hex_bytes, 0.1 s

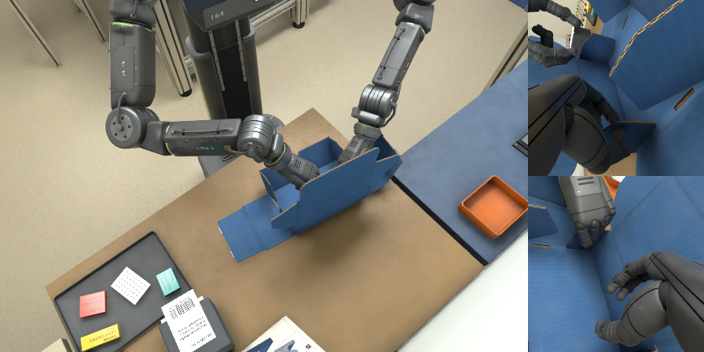R 42 837 429, 2 100 -1, 95 -3 -32, 32, tips 12 17 104, 20 62 105, 5 62 105, -8 34 55, -18 33 50. L 176 893 467, 23 87 -44, 82 7 56, 0, tips 14 -31 90, 16 -43 92, 5 -38 53, -8 -35 47, -18 -35 43. Base. Camera 938, -5 88 47, 100 6 0

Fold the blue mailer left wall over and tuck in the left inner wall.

7F77C77DB7AE7F3767990800800800800800800800800800800800800800800800800807806800800800FFF800800800800800800800800800800800800800800800800800800
